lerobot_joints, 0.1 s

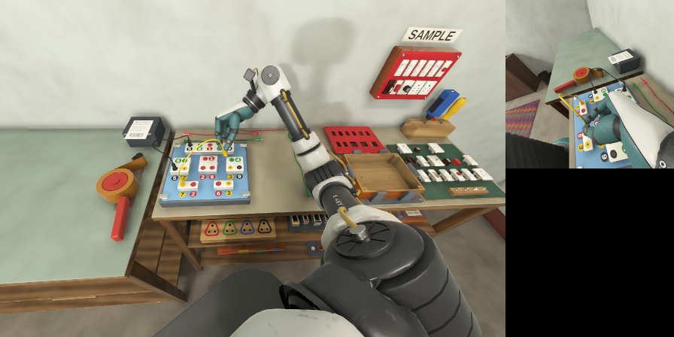R joints 38 41 98 96 -105 22, 464 -257 181, -51 57 -64, 84 50 -21, 0, tips 15 38 125, 16 55 126, 6 44 66, -10 42 59, -22 40 54. Torso joints 284. Base. Head -38 46. Camera 95 -54 578, 48 -42 -77, -61 -79 5
{"j1.pos": 38.1, "j2.pos": 41.4, "j3.pos": 98.1, "j4.pos": 95.8, "j5.pos": -105.0, "j6.pos": 22.4, "grip.pos": 0, "thumb_x.pos": 14.7, "thumb_y.pos": 38.4, "thumb_z.pos": 124.6, "index_x.pos": 16.0, "index_y.pos": 55.5, "index_z.pos": 126.1, "middle_x.pos": 6.5, "middle_y.pos": 44.3, "middle_z.pos": 66.2, "ring_x.pos": -9.8, "ring_y.pos": 42.1, "ring_z.pos": 58.9, "little_x.pos": -21.8, "little_y.pos": 40.5, "little_z.pos": 53.7, "t1.pos": 284.1, "forward.pos": 0.0, "left.pos": 0.0, "turn_left.pos": 0.0, "pan.pos": -37.9, "tilt.pos": 46.2}

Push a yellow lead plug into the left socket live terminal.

{"j1.pos": 37.4, "j2.pos": 39.8, "j3.pos": 92.0, "j4.pos": 102.7, "j5.pos": -97.0, "j6.pos": 21.9, "grip.pos": 0, "thumb_x.pos": 15.7, "thumb_y.pos": 45.0, "thumb_z.pos": 122.6, "index_x.pos": 17.0, "index_y.pos": 49.4, "index_z.pos": 124.1, "middle_x.pos": 6.5, "middle_y.pos": 44.3, "middle_z.pos": 67.1, "ring_x.pos": -9.8, "ring_y.pos": 41.7, "ring_z.pos": 59.2, "little_x.pos": -21.6, "little_y.pos": 40.5, "little_z.pos": 54.3, "t1.pos": 284.1, "forward.pos": 0.1, "left.pos": 0.0, "turn_left.pos": 0.0, "pan.pos": -37.9, "tilt.pos": 46.2}
